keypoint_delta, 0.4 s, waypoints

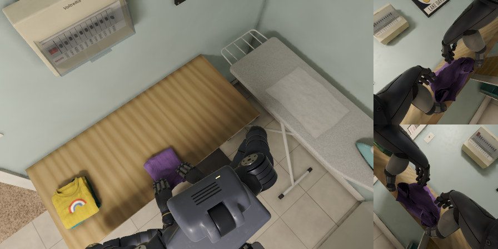R -9 1229 244, -43 80 42, -70 -59 41, 67, tips 15 5 125, 21 89 126, 4 86 126, -12 89 122, -29 89 109. L -103 1229 178, -24 80 54, 14 58 -80, 67, tips 15 -5 124, 21 -88 125, 4 -85 125, -13 -86 123, -28 -90 109. Base. Camera 1266, 0 92 38, 100 0 0

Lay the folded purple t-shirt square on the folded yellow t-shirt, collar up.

R497490506518511472505522486t500499500i500500500m500503499r500501500l501503499 L496491505517508473509520490t500501499i499498499m500496499r500496499l501499500 B500500500
